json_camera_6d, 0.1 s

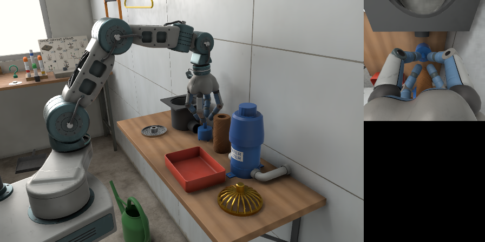R 83 -18 1067, 9 91 41, 95 4 -31, 26, tips 0 -23 157, 22 0 156, 0 22 157, -22 0 157. Base. Camera 484, -4 -92 -38
{"arm": {"position": [0.083, -0.018, 1.067], "rotation": [0.300, -0.416, 0.858, 0.949, 0.042, -0.312], "gripper": 0.026, "thumb": [0.000, -0.023, 0.157], "index": [0.022, 0.000, 0.156], "middle": [0.000, 0.022, 0.157], "ring": [-0.022, 0.000, 0.157]}, "base": [0.000, 0.000, 0.000]}

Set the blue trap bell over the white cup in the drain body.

{"arm": {"position": [0.085, -0.006, 1.073], "rotation": [0.303, -0.376, 0.876, 0.952, 0.069, -0.300], "gripper": 0.030, "thumb": [0.000, -0.024, 0.158], "index": [0.024, 0.000, 0.157], "middle": [0.000, 0.025, 0.158], "ring": [-0.024, 0.000, 0.158]}, "base": [0.000, 0.000, 0.000]}
